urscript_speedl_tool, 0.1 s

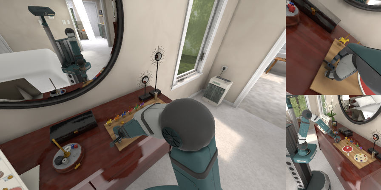R -163 647 376, -9 99 -6, -55 0 83, 16, tips 15 25 124, 15 68 125, 6 43 75. Base. Camera 675, 0 60 80, 100 0 0

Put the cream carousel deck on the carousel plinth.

speedl(in_tool([0.000, 0.000, 0.000, 0.00, 0.00, 0.00]), a=5)
rq_move(215)
set_thumb([-0.005, 0.024, 0.003])
set_index([0.001, -0.025, 0.000])
set_middle([0.000, 0.000, 0.000])
set_base([0.000, 0.000, 0.00])
